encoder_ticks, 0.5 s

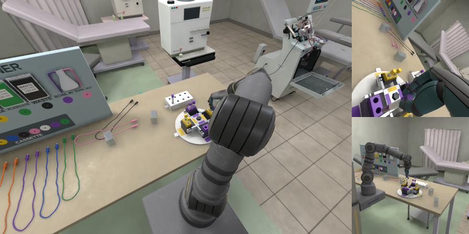R joints 43 4 -17 107 40 73 -103, 325 -243 213, 0 -1 -100, 87 49 0, 8, tips 13 28 104, 18 47 105, 3 50 105. Torso joints 551. Base. Camera 9 122 672, 58 -30 -75, -46 -89 0
2536,2096,1850,3271,2507,2875,872,8,13,28,104,18,47,105,3,50,105,551,0,0,2048

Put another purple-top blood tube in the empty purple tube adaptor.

2543,2116,1847,3304,2537,2851,832,0,13,35,102,18,42,104,4,46,103,551,0,0,2048
